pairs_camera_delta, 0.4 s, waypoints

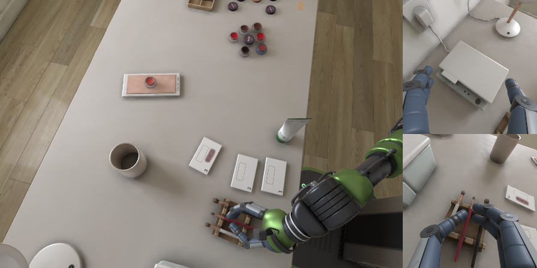R 83 218 602, -72 8 69, 0 -99 11, 8, tips 0 -13 144, 12 13 146, -12 11 146. L -13 362 417, -56 47 68, -29 -88 38, 126, tips 0 75 145, 12 -74 147, -12 -74 147. Camera 692, 1 -35 -94

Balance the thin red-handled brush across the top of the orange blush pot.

R: position x=+0 y=+8 z=+21 grip=+2 thumb thumb_x=+0 thumb_y=-1 thumb_z=+1 index index_x=+0 index_y=+0 index_z=+1 middle middle_x=+0 middle_y=+1 middle_z=+0 | L: position x=+0 y=+0 z=+0
